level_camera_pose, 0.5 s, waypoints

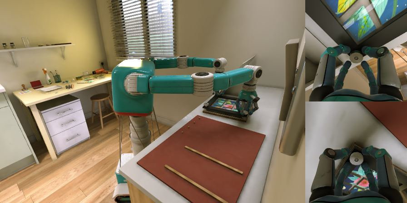R 471 412 754, 1 100 0, -62 0 79, 38, tips 0 -26 123, 26 0 123, 0 26 124, -25 0 123. L 435 412 1053, 0 100 0, -50 0 -86, 37, tips 0 26 123, 26 0 123, 0 -25 123, -26 0 123. Base. Camera 472, -3 38 92, 100 8 0
R618603439501600500438500579038t500500500i500500500m500500500r500500500 L609603513500600500450500414037t500500500i500500500m500500500r500500500 B500500500

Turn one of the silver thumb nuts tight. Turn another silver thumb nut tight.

R618604439500600501401500487024t500506499i493500499m500492499r508500499 L609603513500600500549500413025t500495500i493500499m500507499r505500500
